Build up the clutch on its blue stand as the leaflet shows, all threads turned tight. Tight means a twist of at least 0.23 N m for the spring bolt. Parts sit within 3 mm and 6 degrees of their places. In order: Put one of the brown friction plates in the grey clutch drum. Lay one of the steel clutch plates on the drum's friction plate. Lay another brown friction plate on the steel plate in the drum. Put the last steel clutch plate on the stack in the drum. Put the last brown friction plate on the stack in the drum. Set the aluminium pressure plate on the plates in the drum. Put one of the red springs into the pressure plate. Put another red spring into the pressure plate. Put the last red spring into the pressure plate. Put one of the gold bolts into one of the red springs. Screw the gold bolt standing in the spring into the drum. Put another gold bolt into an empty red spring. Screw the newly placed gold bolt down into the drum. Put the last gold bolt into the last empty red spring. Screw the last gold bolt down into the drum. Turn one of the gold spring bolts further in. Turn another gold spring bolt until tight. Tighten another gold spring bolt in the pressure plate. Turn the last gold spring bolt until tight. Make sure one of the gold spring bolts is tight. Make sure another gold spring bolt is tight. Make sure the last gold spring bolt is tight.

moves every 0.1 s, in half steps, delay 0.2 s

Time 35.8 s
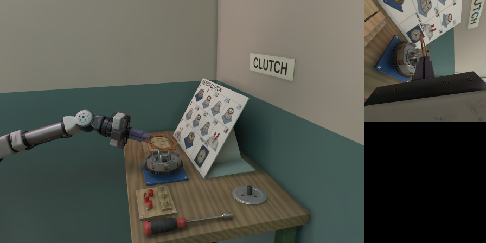C518 R473587466596523484522403490002e332592448

R500502500
hold
hold
hold
hold
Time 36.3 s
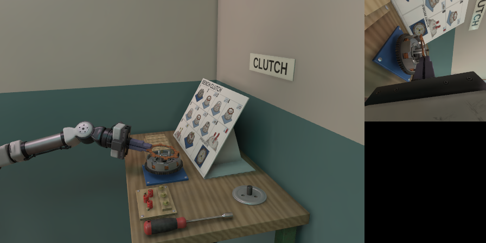C518 R474593464596521484520402496002e332596446

R498498502
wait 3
R502504500
R504508498500502500500
R504512498
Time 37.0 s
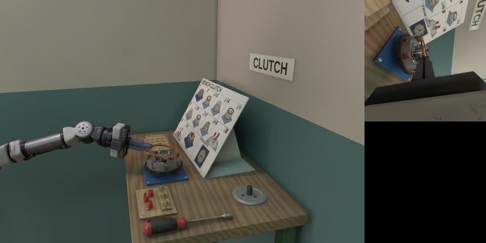C518 R473592464596521484520402496002e332596446

R502514500
R500516500
R500516500500500500510
R500508500
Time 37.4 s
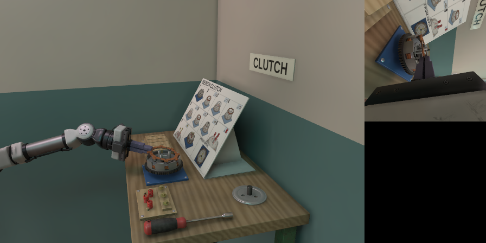C518 R474595464596521483520402496002e332598446

R500498500
R500494500
hold
hold
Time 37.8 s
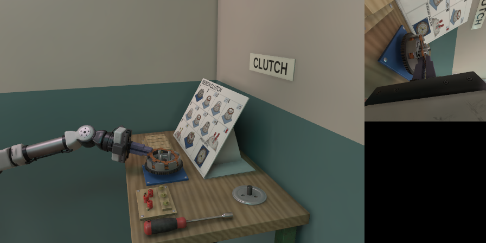C518 R474596464596521483520402496011e332599445

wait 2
R490498501
R478494502
R465492505
R463486507502500500522
R476464502508504503500
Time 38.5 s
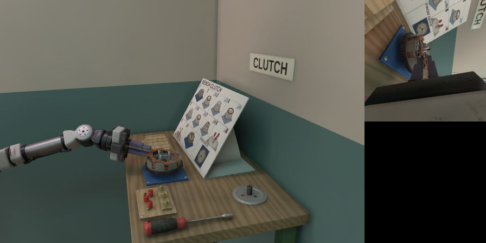C518 R472596464596521483520402496012e331599444

R497440492519512508500
R524432474545528516500
R547438460568542523500
R566454451578552524500
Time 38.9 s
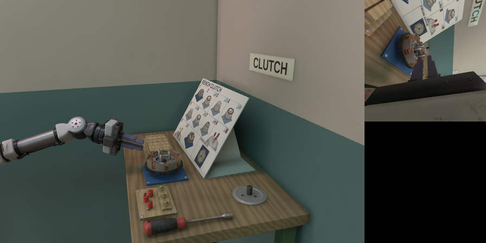C518 R467588464595524481522403488012e328594444

R576470448579556522500
R582486448577560520500
R584496448573562518500
R584504448569564517500
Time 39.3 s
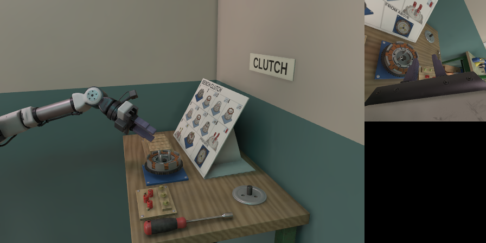C518 R480578455580553470523429434034e346571460

R586508451565566517500
R586512453561568517500
R586516455555568516500
R586522457551568518500
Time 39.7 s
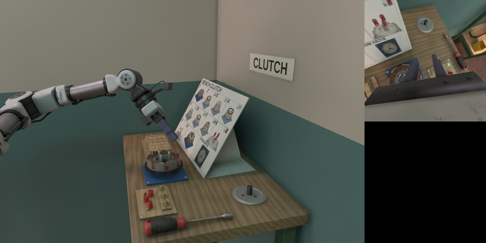C518 R496578445559575471495467406034e377554466

R587526459547570520500
R587528459543572519500
R587532461538572521500
R585538465532570523500
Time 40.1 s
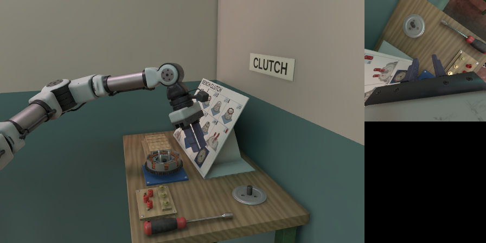C518 R514581436535591480450501414034e409545460

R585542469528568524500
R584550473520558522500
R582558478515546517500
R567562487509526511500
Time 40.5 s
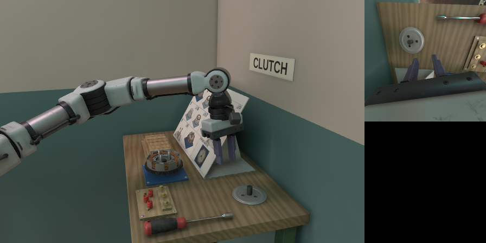C518 R532588428512599493413507452034e440545443

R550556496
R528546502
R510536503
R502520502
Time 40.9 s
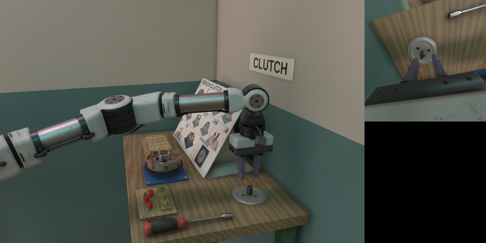C518 R548601423499600500402499478034e459552423

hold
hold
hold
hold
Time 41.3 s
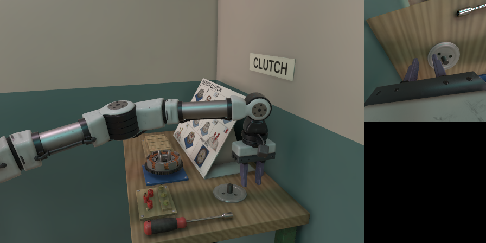C518 R550605424500600501402500478034e460554423

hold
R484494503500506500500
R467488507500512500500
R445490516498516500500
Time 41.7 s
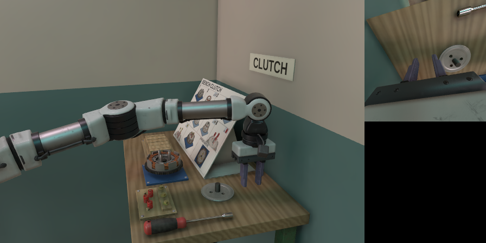C518 R550605424500600500403500478034e460554423

R430496519498520500500
R434506517500518500500
R453510510500514500500
R478510504
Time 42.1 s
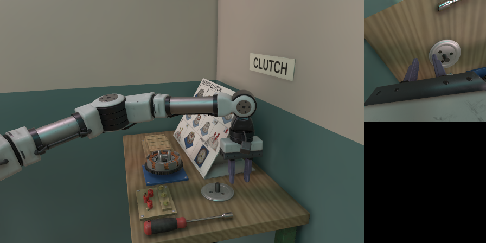C518 R540604426500600500401500489034e449552436

hold
hold
hold
R486494503
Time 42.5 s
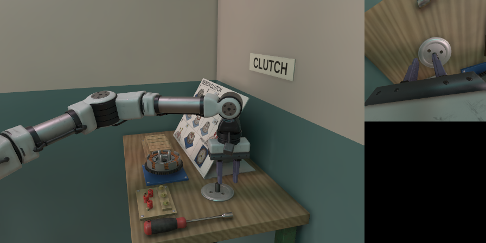C518 R533605428501600500400501495034e443551442

R473490506
R467494507
R471506506500502502500
R482508505
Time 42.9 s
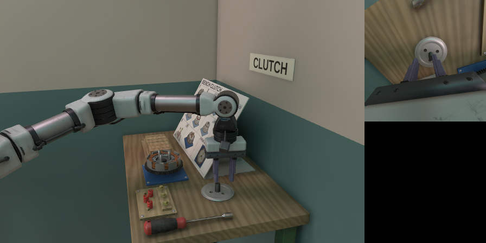C518 R530604429501600500400501495034e441551444

hold
hold
hold
R500512502
R498522504500500500487
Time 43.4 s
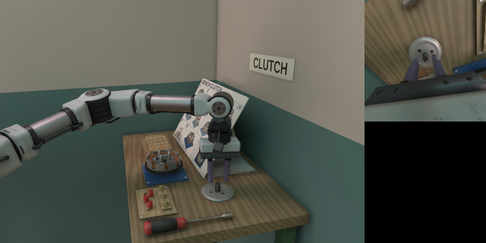C518 R527605429500600500400500496034e438550447

R498520504
R500510502500500500466
hold
hold
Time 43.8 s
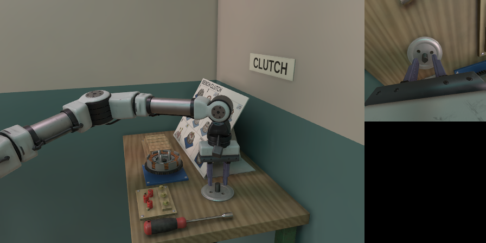C518 R526608430499600500400499496034e438552447

hold
R500498498
R500488498
R502474500
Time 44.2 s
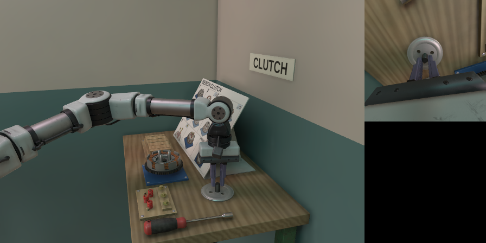C518 R526609430499600500400499496015e438552447

R502452500
R496434502500496500500
R480412504500478500500
R461404513500456500500
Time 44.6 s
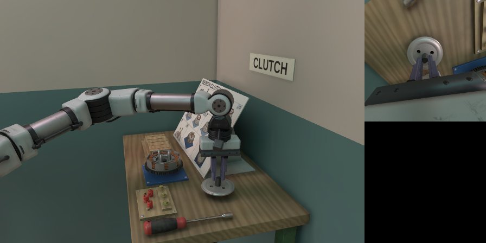C518 R527602430499600500400499495015e438550446

R435420533500440500500
R413446555500434500500
R404470573498430502500
R402482579498430502500
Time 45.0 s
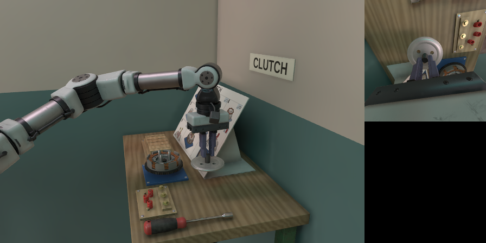C518 R519586433500600500405500469015e430540449

R401494581500430502500
R406500579500434500500
R416506570500452500500
R433510557500474502500
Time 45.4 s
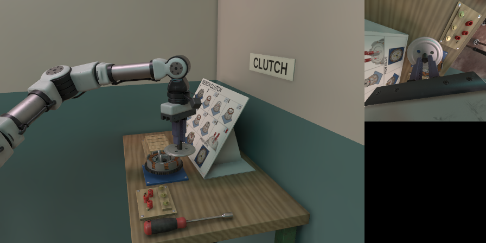C518 R496581451500600500437499422015e409535457

R463514531
R487518511
R500514502500500500500
hold
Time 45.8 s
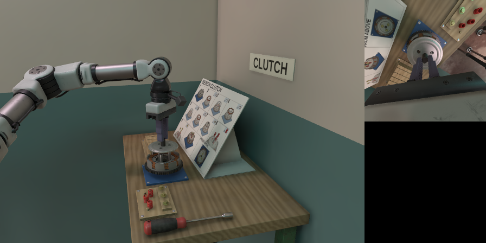C518 R484583460499600499452499413015e394534460

hold
hold
R498508504
R497518508
R497520508
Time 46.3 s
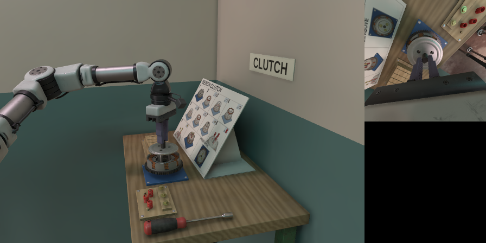C518 R484585461499600499452499413015e394535461

R500516502
hold
hold
hold
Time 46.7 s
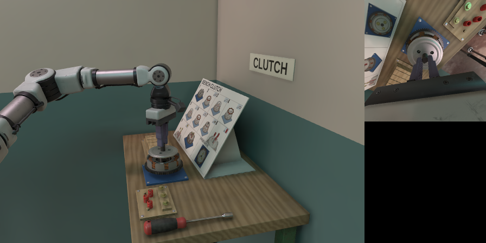C518 R484589462499600499452499413015e394537461

hold
R500508500
R500516500
R500520500
R500518502
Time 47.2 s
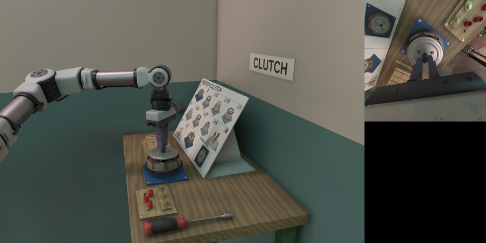C518 R484590462499600499451499413015e394537461

R500512502
R500508500500500500510
R500504500500500500509
R500502500
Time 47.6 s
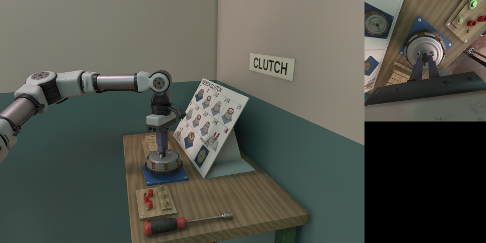C518 R484594462499600499451499413015e394539462

hold
hold
hold
hold
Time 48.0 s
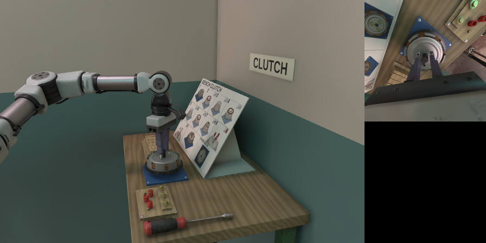C518 R484594462499600499451499413024e394539462

hold
R500486500
R500474498500498500497
R497474484500482500500
R493484465502462500500e494490496
R488492443502436500500e490494497
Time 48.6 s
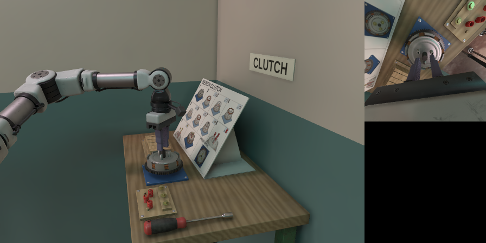C518 R484591461500600499453499412024e394538462

R486500427500418500500e490502501
R482506416500406500500e492500501
R481514414500402500500e494486496
R482522416500400500500
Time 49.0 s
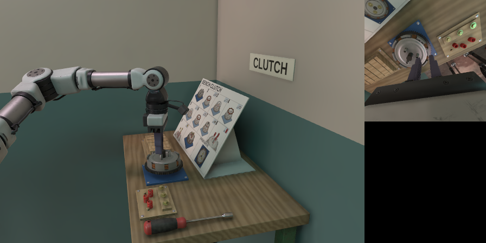C518 R482590449500600500500500400021e392536461

R482532418500400502500e506492496
R486546429500402502500e513536513
R489558441500404500500e517540513
R493556461500420500500e512518505
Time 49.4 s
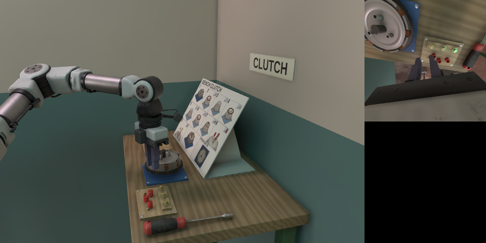C518 R478595431500600500566500425021e392533460

R496546480500440500500
R498528494500466500500
R500510500500486500500
hold
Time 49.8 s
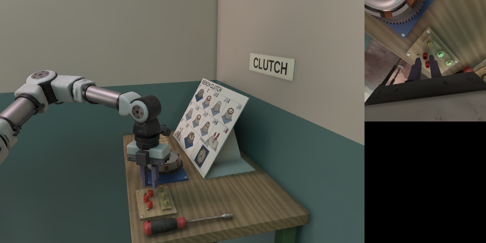C518 R477606424500600500595500468021e394538462

hold
R500512500
R498522498500500500497
R498520498
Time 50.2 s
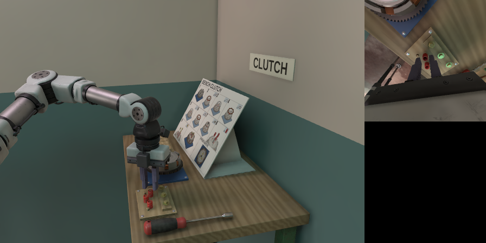C518 R477607424500600500596500471021e394538462

R500510500500500500479
R500504500
hold
hold
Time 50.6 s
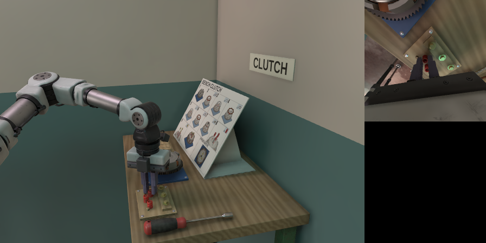C518 R476610424500600500596500471014e395540462

R500500500
R500480500
R502452502e492488497
R503424514e492502501
R506412531e490504503
R511418559
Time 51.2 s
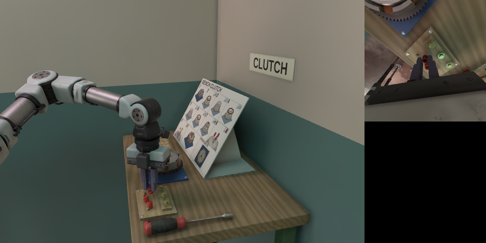C518 R477607424500600500596500471014e394538461

R517430586
R522454604
R523476610
R519502596
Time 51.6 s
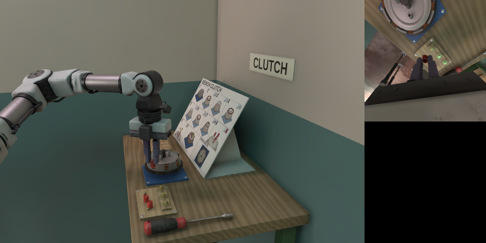C518 R479589435500600500596500471014e392537462

R514518571
R507526539
R503524514
R500514502
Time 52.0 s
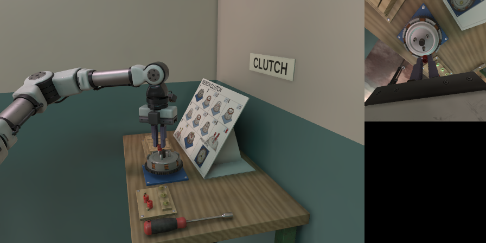C518 R483587455500600500596500471014e393539462

hold
hold
R500506498
R500510496
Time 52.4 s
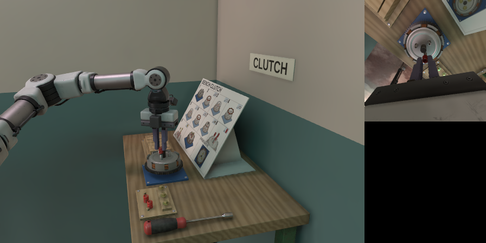C518 R483590457500600500596500471014e393541463

R500514498
R498516500
R498512500
hold
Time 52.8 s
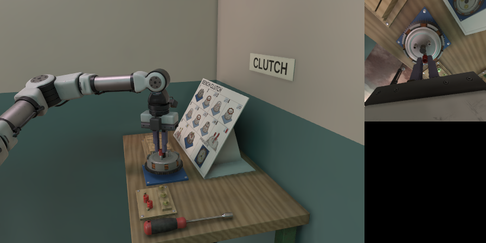C518 R483592456500600500596500471014e393542463

hold
R500508500
R500518500
R500518500
R500512500500500500510
